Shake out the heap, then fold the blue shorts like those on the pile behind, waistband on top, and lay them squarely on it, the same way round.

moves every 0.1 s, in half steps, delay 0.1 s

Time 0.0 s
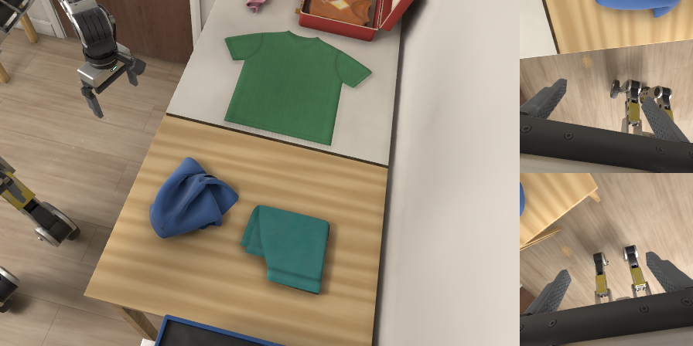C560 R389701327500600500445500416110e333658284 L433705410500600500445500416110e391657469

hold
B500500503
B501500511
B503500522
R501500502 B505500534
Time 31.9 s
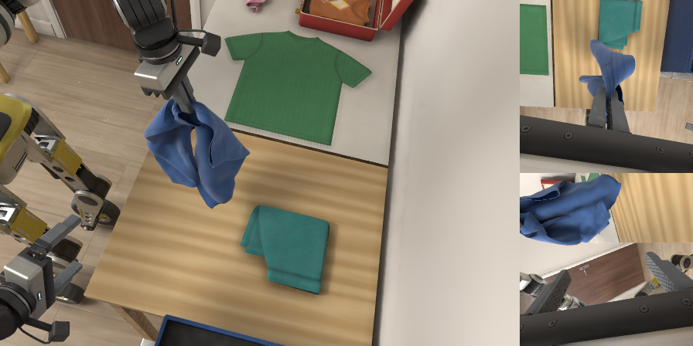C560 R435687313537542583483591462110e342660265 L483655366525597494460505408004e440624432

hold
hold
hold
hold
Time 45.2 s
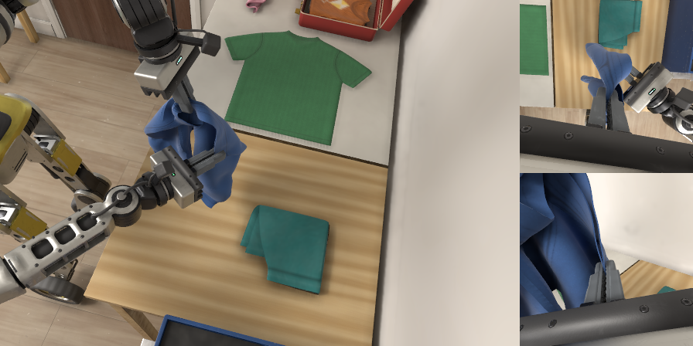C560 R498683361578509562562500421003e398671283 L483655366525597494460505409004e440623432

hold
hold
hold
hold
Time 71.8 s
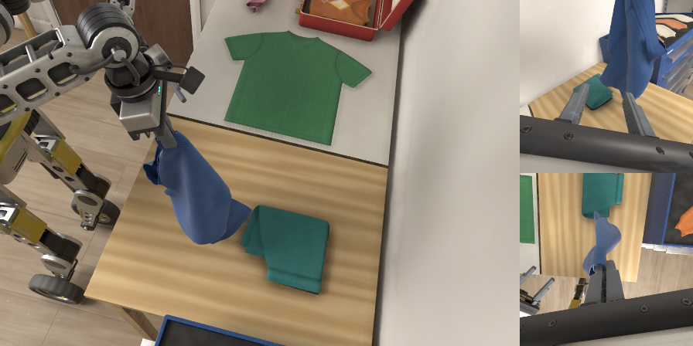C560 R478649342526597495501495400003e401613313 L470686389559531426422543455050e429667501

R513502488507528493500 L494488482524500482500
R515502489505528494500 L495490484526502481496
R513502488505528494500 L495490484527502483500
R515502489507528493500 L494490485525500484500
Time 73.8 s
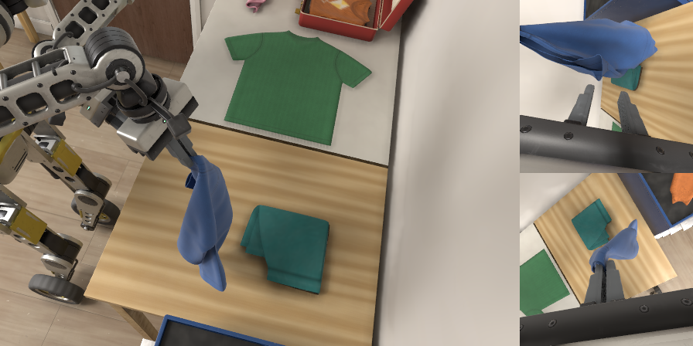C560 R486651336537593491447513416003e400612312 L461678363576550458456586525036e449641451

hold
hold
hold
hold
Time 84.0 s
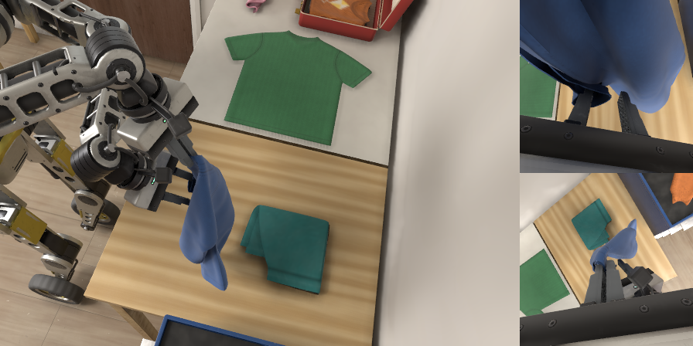C560 R486651336536593491447513416003e400612312 L485693343568572512463548420036e440659408

L502504499
L500504497
hold
L500500500500500500492
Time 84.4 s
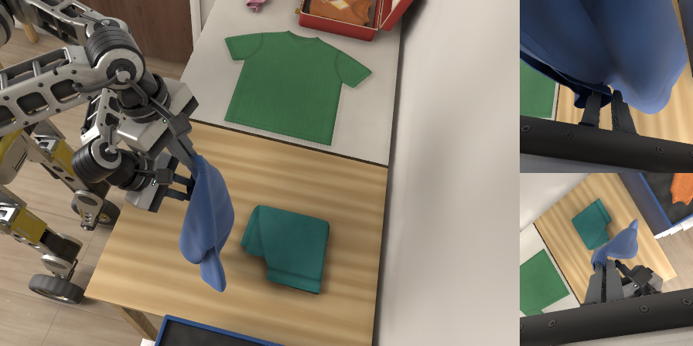C560 R486651336536593491447513416003e400612312 L485693342568572512463548420016e440659407

L501500502500500500492
L501500502500500500495
hold
hold
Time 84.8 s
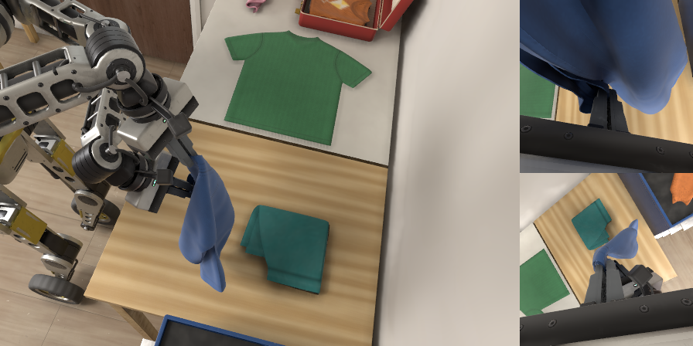C560 R486651336536593491447513416003e400612312 L485693343568572512463548420002e440659407

hold
hold
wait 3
R498498501497490502500 L499498518504510502500
R497498500494480505500 L497496537507518503500
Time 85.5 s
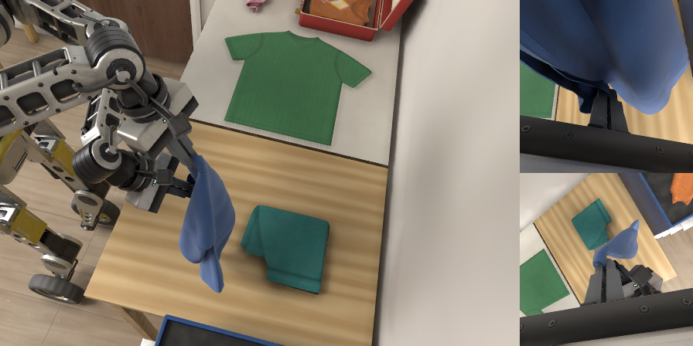C560 R485651336536593491448512416003e400613312 L485693343568572512462548421002e441659410

R497496500492476506500 L497496547507520503500
R498496497492474506500 L496498545507520503500
R496498495492474506500 L495498544507520503500e523494562
R498498497492474506500e501502502 L495496544507520503500e521490559
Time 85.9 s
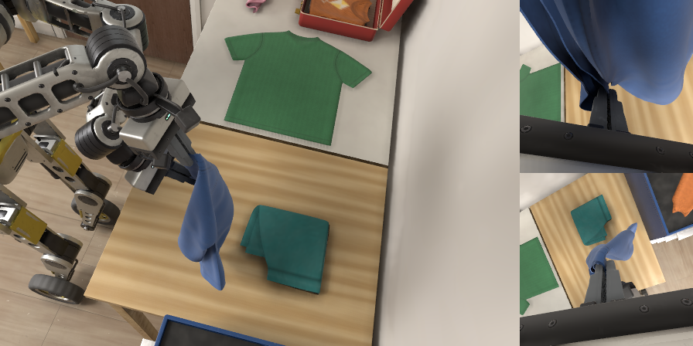C560 R485651335534594492464505407003e401614312 L484693352568573504450551430002e448659424

R496496498492474506500 L497496544507520503500
R496496498491474504500 L497496544507520503500
R498498497491474504500 L495498544508520501500
R498496497492474506500 L496498542510520503500
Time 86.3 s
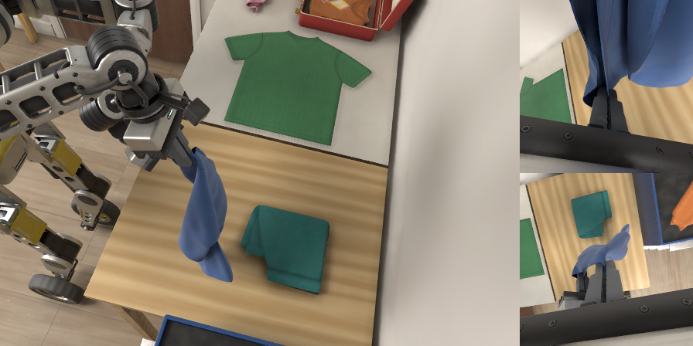C560 R484651335531595493483498401003e402614312 L483692362568574497439554441002e451658437

R494498499491476504500 L498496531514522505500
R493500497491478501500 L499494523516524505500
R490500497493480500500 L499492518519526506500
R490502497496480501500 L499492516521528505500
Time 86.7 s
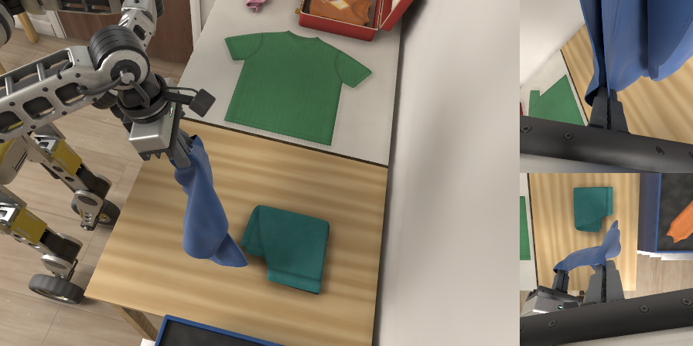C560 R483651335529595492502492400003e402615311 L483690368565576493429557458002e451656444

R492504499494478502500 L499492516521528505500
R492504499494478502500e493496493 L500490517519526506500
R490504500493478500500 L500490517519526506500
R490504500493478500500 L499488516518528504500
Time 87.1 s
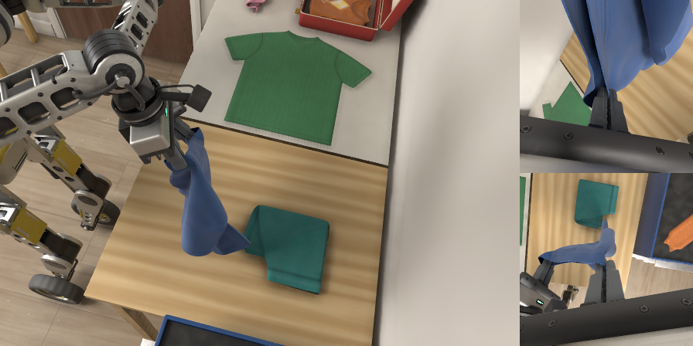C560 R481652335529595493518487402003e400615309 L483688372560579491421558483002e451653448

R490504500494478502500 L498488514518528504500
R491506501492478503500 L499490516518528504500
R491506501492478503500 L500490517518528504500
R491506501494478502500 L500488517518528504500e496480515
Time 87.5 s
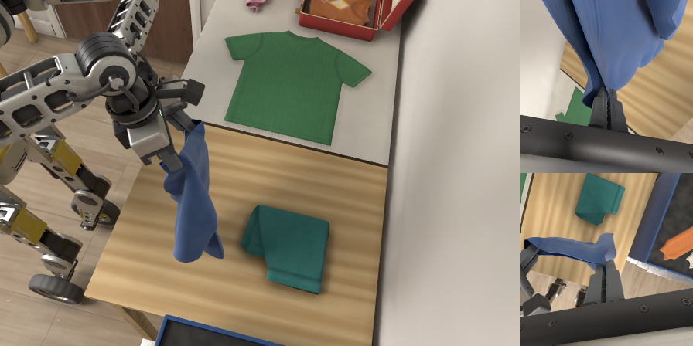C560 R479654335529595493534482408003e400615307 L482685375556582490418556508002e451651452

R490506500494478502500 L499486516520526503500
R490506500494478502500 L497488517520526503500
R491506501494478502500 L497488517519528506500
R491506501492478503500 L500488517519528506500
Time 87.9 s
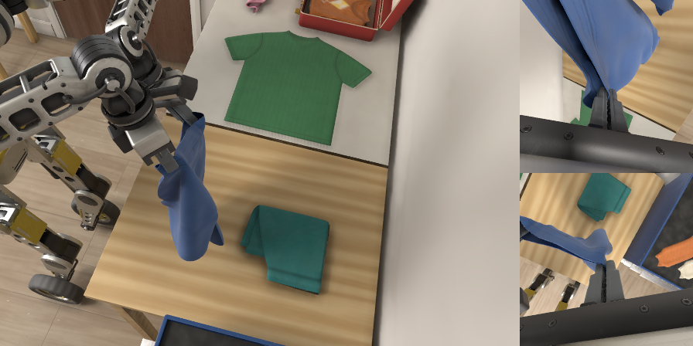C560 R477655335529595493549479415003e399616305 L482683379551585491420551532002e450647455

R490506500492478503500 L500488517518528504500
R490506500494478502500e494496495 L499490516518528504500
R491506501496482501500 L498490514517528503500
R491506501496484501500 L498488511514530502500
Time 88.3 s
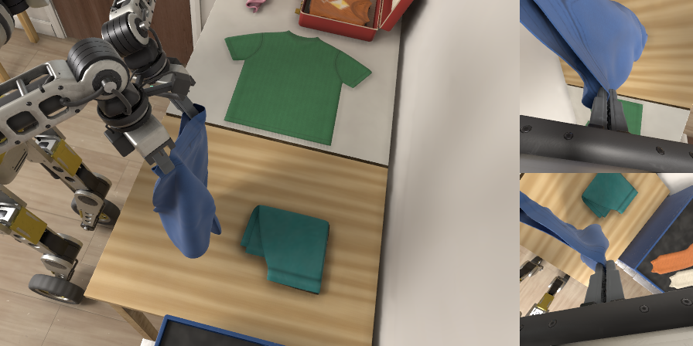C560 R475657335528596493563476426003e398616303 L482680382546588492428542555002e449645457

R491508501495484504500 L500486510512530503500
R494508502495484504500 L500488510512530503500
R494508502497484502500 L500488510512530503500
R491508501497484502500 L498488511512530503500
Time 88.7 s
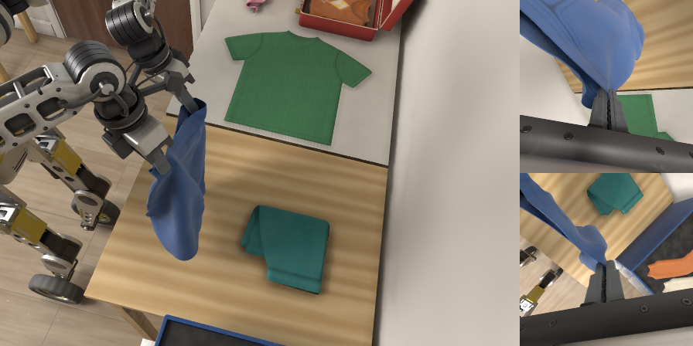C560 R473658336527596493571475435003e397617302 L481678384542590491442535574002e449644459

R491508501496486501500 L498486511511530502500
R491508501496486501500 L500488510511530502500
R491508501497484502500 L500488510512530503500
R493508500497484502500 L500488510512530503500
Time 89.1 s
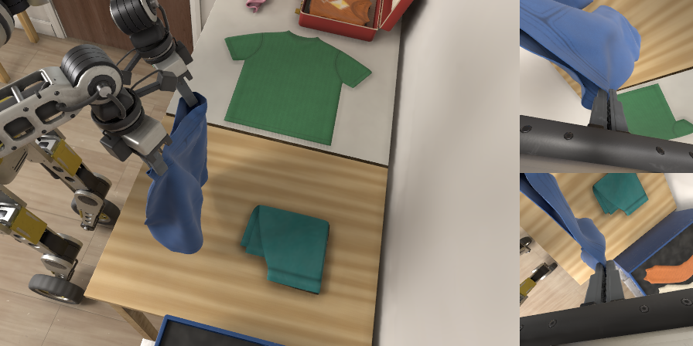C560 R472660336527596494579474444003e397618300 L481675386538592489460527588002e448643461

R493510500494484502500 L498486511512530503500
R491508501494484502500 L498486511512530503500
R491508501497486502500 L499488513512530503500e496488505
R493508500497486502500 L499490513514530502500
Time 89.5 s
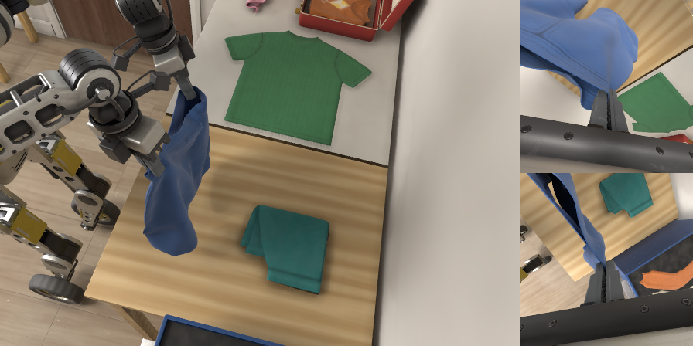C560 R470662337526596494585474455003e397619299 L481672388533594489480518596002e448641461

R492510499496484501500 L499488513513530501500
R492510499494484502500 L501488514511530502500
R493508497494486502500 L501488514512530503500
R492508496494486502500e494498499 L500488517515530504500
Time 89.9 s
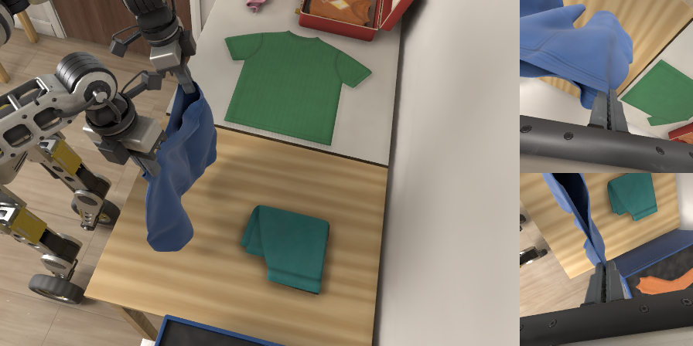C560 R468664338526596494590474466003e397619298 L480669390529595490503510600002e447640462

R493508493494486502500 L500488517514530502500
R491508491494488502500 L500488517514526502500
R494506492495494504500 L505492516510516500500
hold
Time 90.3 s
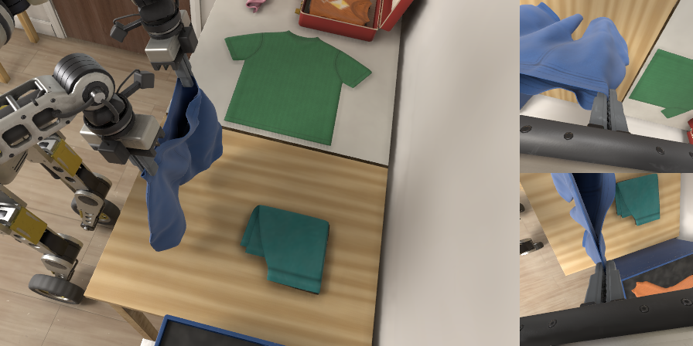C560 R467666339526596495594474477003e396620297 L480667392525597492523502597002e447639461

L504500512
R499502486496502501500
hold
hold
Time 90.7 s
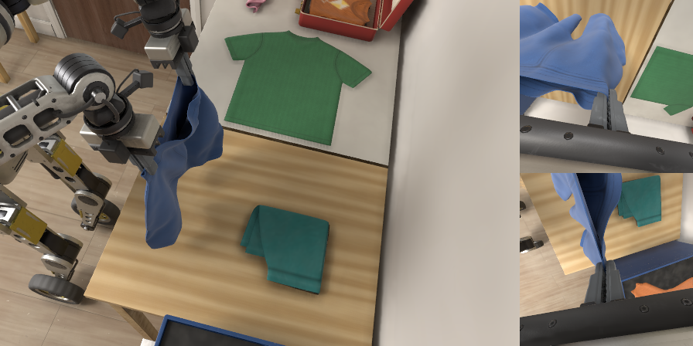C560 R467666339526597495594474477003e396620297 L480666392525596492525501597002e447639461

hold
R498502487
hold
hold
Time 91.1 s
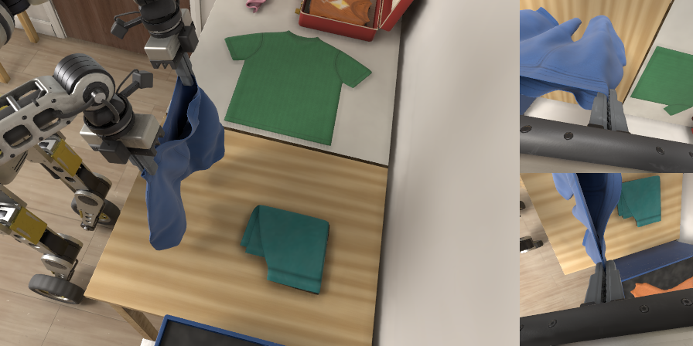C560 R467666339526597495594474477003e396620297 L480666392525596492525501597002e447639461

hold
hold
hold
hold
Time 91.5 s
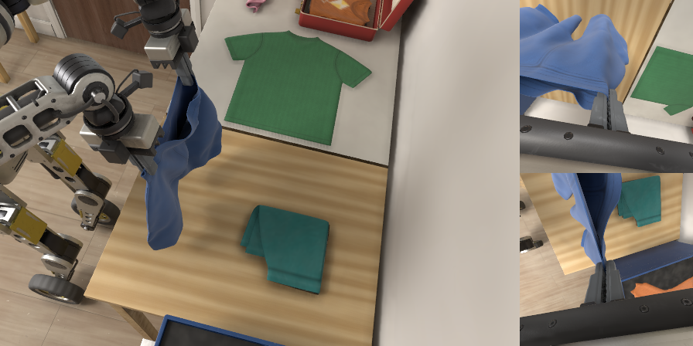C560 R467666339526597495594474477003e396620297 L480666392525596492525501597002e447639461

hold
hold
hold
hold
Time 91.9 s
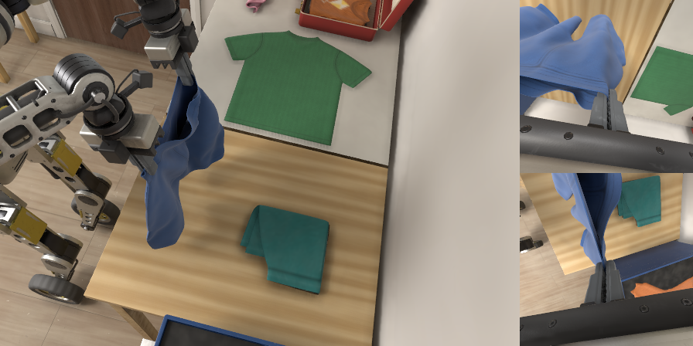C560 R467666339526597495594474477003e396620297 L480666392525596492525501597002e447639461

hold
hold
hold
hold
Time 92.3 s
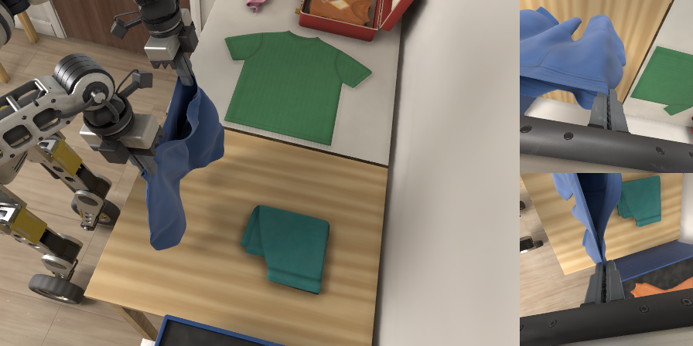C560 R467666339526597495594474477003e396620297 L480666392525596492525501597002e447639461

hold
hold
hold
L503506510503498500509
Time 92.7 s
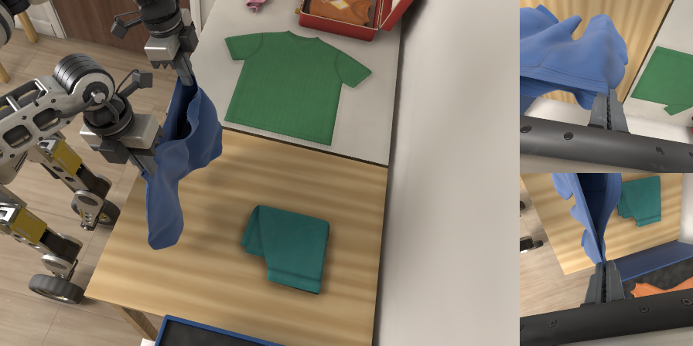C560 R467666339526597495594474477003e396620297 L480666392525596492525501597002e447639461

L503510510
L503512508504500499509
L503512508
L503510508502498499509
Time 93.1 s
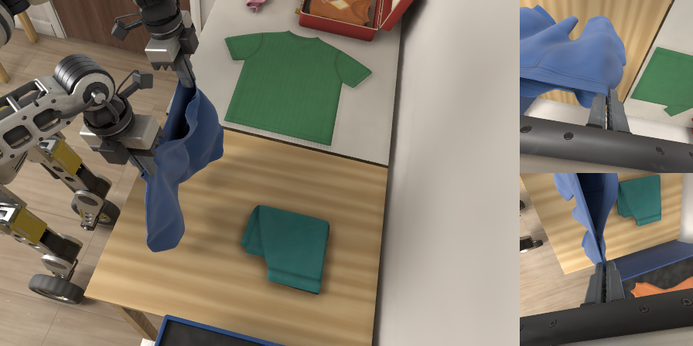C560 R467666339525597495594474477003e396620297 L480668392525597493525501597005e447640461

L504510512
L505508514503498500509
L505508514
L505508514503498500509
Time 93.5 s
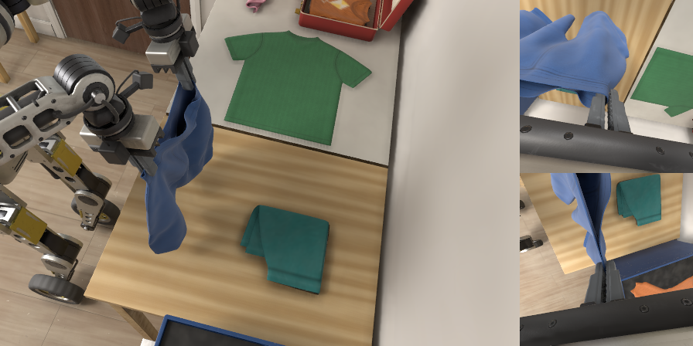C560 R467666339525597495594474477003e396620297 L480670392525597492525501597006e447641462

L505508514
L503506510
L503506510
hold
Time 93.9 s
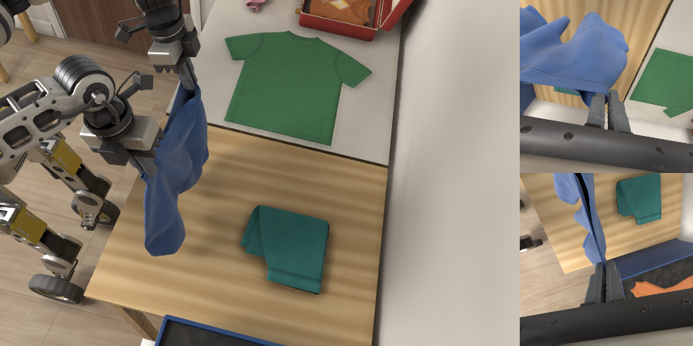C560 R467666338525597494594474477003e396620297 L481671394525597493525501597006e447642463

hold
hold
hold
L502502506
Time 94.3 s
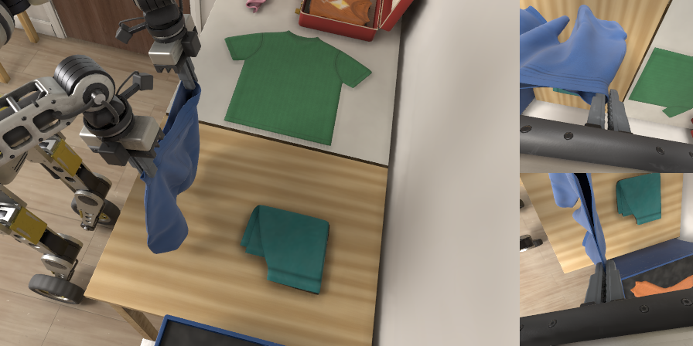C560 R467666338525597494594474477003e396620297 L481671394525597493525501597006e447642463

L503502508
L503502510
L503502510
L503504510
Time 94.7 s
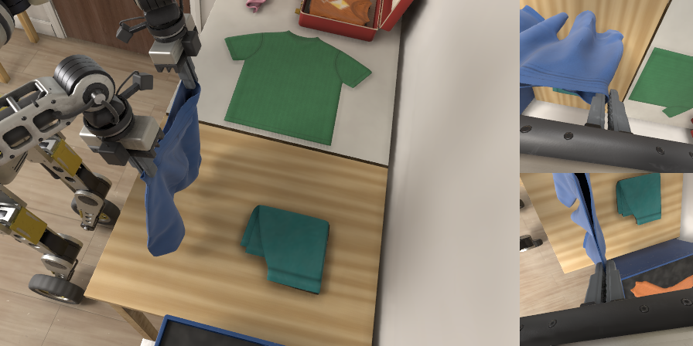C560 R467666338525597494594474477003e396620297 L481671395525597494524500597006e447642464

Le497494507
L502502506
L503502508
hold
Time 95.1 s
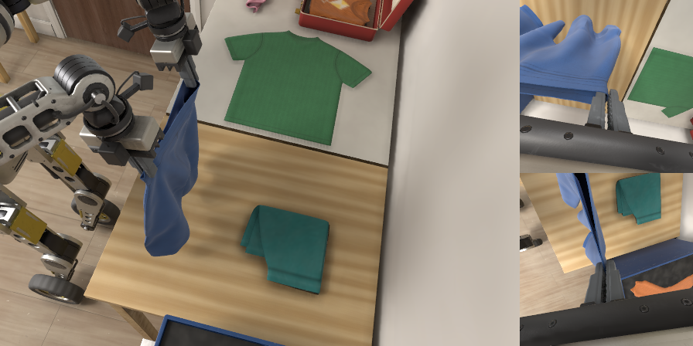C560 R467666338525597494594474477003e396619297 L481672396525597493525501597006e447641465

hold
L501500504
hold
hold
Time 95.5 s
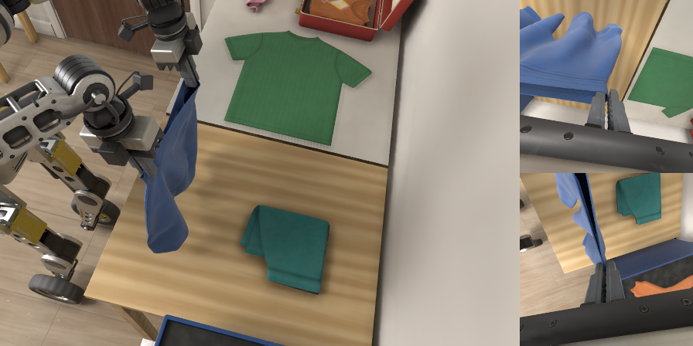C560 R467666338525597494594474477003e396619297 L481672396524597493525501597006e447641465

hold
hold
hold
hold
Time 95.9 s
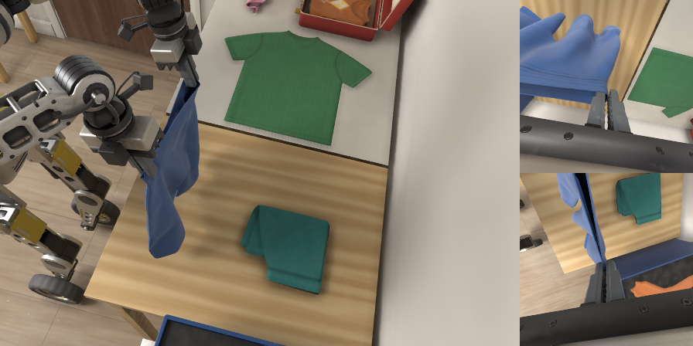C560 R467666338525597494594474477003e396619297 L481672396524597493525501597006e447641465

L502500503502498499490
L501498502
L501496502
L501496502
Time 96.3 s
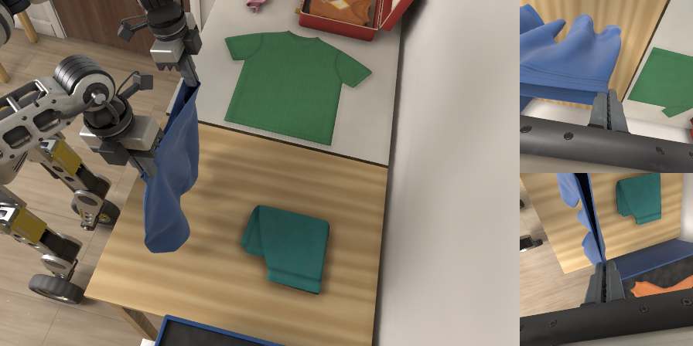C560 R467666338525597494594474477003e396619297 L481672396525597493525501597002e447641465

hold
hold
hold
hold
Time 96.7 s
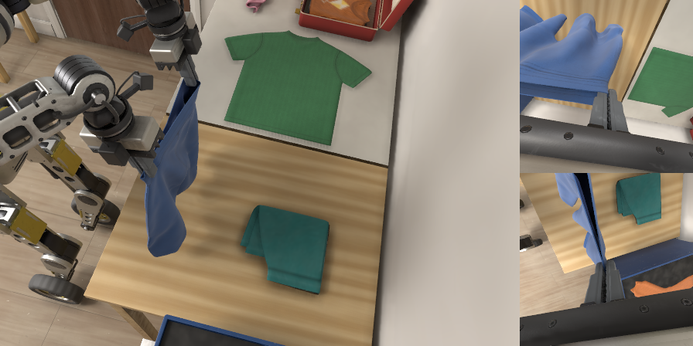C560 R467666338525597494594474477003e396619297 L481671396525597493525500597002e447641465

R499498496 L500498503500500497500
R496492495 L497490502498500487500
R493484497 L494478502494498475500
R490478500 L491472501493498470500
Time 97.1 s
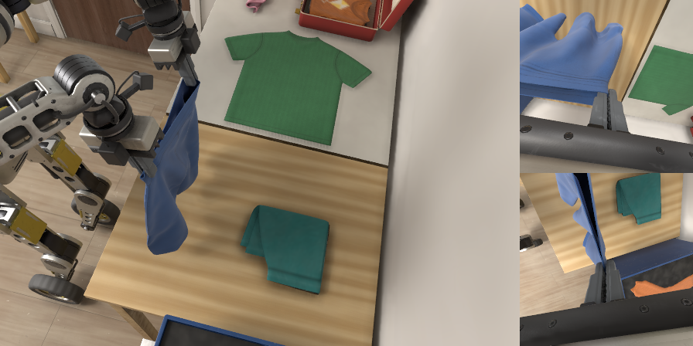C560 R466665338525597494594474477003e396619297 L481670396531595492525500597002e446640467

R491478501 L491472501493498470500
R491478501 L492472499492498469500
R491478501 L492472499492500469500
R492478503 L490470497492500469500
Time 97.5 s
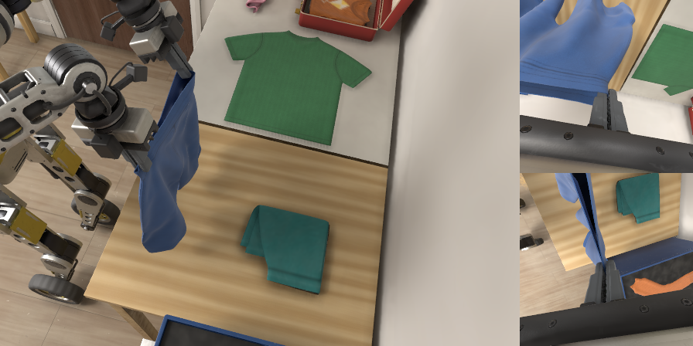C560 R464661338525597494594474477003e394617298 L479664395552585487525500597002e444639472

R492482503 L490472497492498471500
R494488502 L493482497494500482500
L497494500498500494500
hold
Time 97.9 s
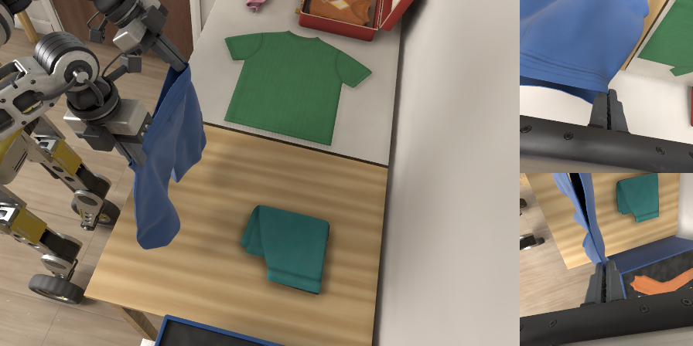C560 R463658339525597493594474477003e394616298 L477659395565574483525500597002e443638473

hold
R534442493497500490500e502482523 L533442491497500490500
R553406488497500482500e505472538 L552406487497500482500
R498500501501500502500e501500502 L498500501501500502500
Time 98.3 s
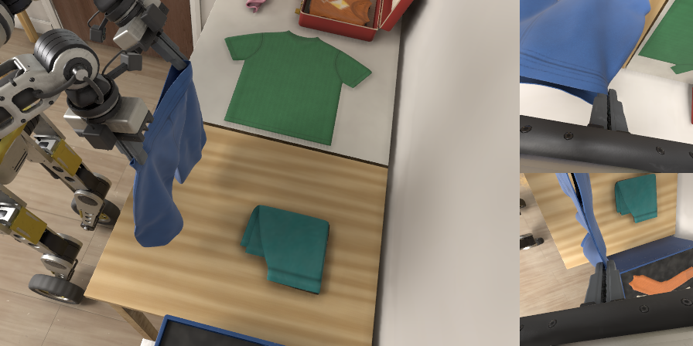C560 R468649338530595493592470477003e394613302 L482651394568571483524500597002e443634471

R443602514504498522500e497528465 L443602514505500521500
R487528502501498504500e499508491 L488526504501500504500
R548412488496500481500e502476530 L549412489495500484500e494466485
R509474499499500496500e501494509 L509476499499500498500e496486495
